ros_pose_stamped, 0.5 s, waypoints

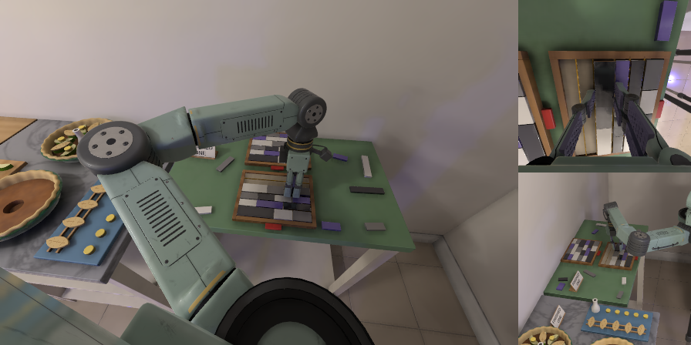R 610 73 837, -13 -4 -99, -96 -25 13, 30. Base. Head 22 48. Camera 229 29 1314, 62 25 -74, 37 -93 0
pose: {position: {x: 0.6096, y: 0.0731, z: 0.8369}, orientation: {x: 0.791, y: -0.608, z: -0.038, w: 0.053}}
gripper: {position: 0.0304}
base: {forward: 0.0000, left: 0.0000, turn_left: 0.000}
head: {pan: 0.377, tilt: 0.838}

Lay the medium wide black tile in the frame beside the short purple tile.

pose: {position: {x: 0.6110, y: 0.0735, z: 0.8346}, orientation: {x: 0.794, y: -0.604, z: -0.038, w: 0.053}}
gripper: {position: 0.0246}
base: {forward: -0.0001, left: 0.0001, turn_left: 0.000}
